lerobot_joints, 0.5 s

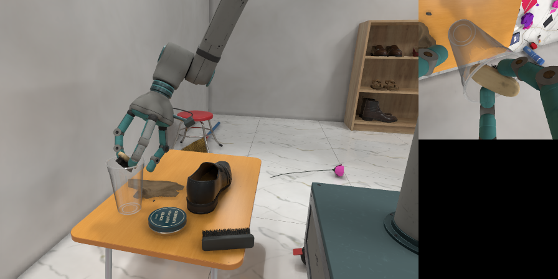R joints 10 95 3 54 -115 -35 51, 726 54 438, 25 48 -84, 40 74 54, 58, tips 0 -67 179, 23 12 180, -22 11 179. Camera 377 665 705, 22 -93 -30, -97 -24 1
{"j1.pos": 9.9, "j2.pos": 95.5, "j3.pos": 3.0, "j4.pos": 53.7, "j5.pos": -115.2, "j6.pos": -34.8, "j7.pos": 51.2, "grip.pos": 32, "thumb_x.pos": 0.0, "thumb_y.pos": -67.0, "thumb_z.pos": 179.1, "index_x.pos": 22.7, "index_y.pos": 11.5, "index_z.pos": 180.4, "middle_x.pos": -22.0, "middle_y.pos": 11.2, "middle_z.pos": 179.0}

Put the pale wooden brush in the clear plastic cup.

{"j1.pos": 9.9, "j2.pos": 95.4, "j3.pos": 3.0, "j4.pos": 53.8, "j5.pos": -115.1, "j6.pos": -34.7, "j7.pos": 51.1, "grip.pos": 39, "thumb_x.pos": 0.0, "thumb_y.pos": -67.0, "thumb_z.pos": 179.0, "index_x.pos": 30.0, "index_y.pos": 16.8, "index_z.pos": 179.5, "middle_x.pos": -30.0, "middle_y.pos": 16.5, "middle_z.pos": 179.1}
